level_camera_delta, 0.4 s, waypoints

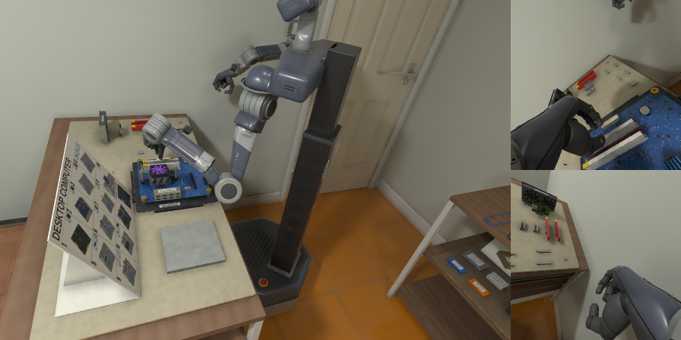R -75 615 1463, 0 100 0, -91 0 42, 9, tips 17 30 107, 18 65 108, 7 43 74, -10 41 66, -21 39 59. L -272 702 1012, -3 99 11, 35 12 -93, 15, tips 15 -32 124, 24 -62 126, 6 -62 126, -10 -40 66, -21 -39 59. Base. Camera 797, 8 58 81, 99 -14 0

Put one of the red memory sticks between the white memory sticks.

R500500500500500500501t500500500i500501500m500500500r500500500l500500499 L414494635498499501503t500502500i500498500m500498500r500500500l500500500 B500500500
